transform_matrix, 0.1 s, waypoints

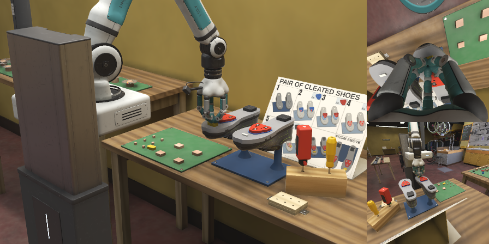R 443 -104 205, 0 0 -100, 97 26 0, 5, tips 0 -11 144, 10 -3 144, 6 8 144, -6 9 144, -10 -3 144. Base. Camera -800 -1197 809, 66 66 -35, 70 -71 -2
matrix: -0.256 0.967 0.002 0.443 0.967 0.256 -0.002 -0.104 -0.002 0.002 -1.000 0.205; gripper: 0.005; thumb: 0.000 -0.011 0.144; index: 0.010 -0.003 0.144; middle: 0.006 0.008 0.144; ring: -0.006 0.009 0.144; little: -0.010 -0.003 0.144
base: 0.000 0.000 0.000

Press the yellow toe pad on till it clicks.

matrix: -0.256 0.967 -0.001 0.442 0.967 0.256 0.001 -0.103 0.001 -0.001 -1.000 0.199; gripper: 0.000; thumb: 0.000 -0.008 0.143; index: 0.003 -0.001 0.141; middle: 0.002 0.003 0.141; ring: -0.003 0.003 0.141; little: -0.005 -0.001 0.141
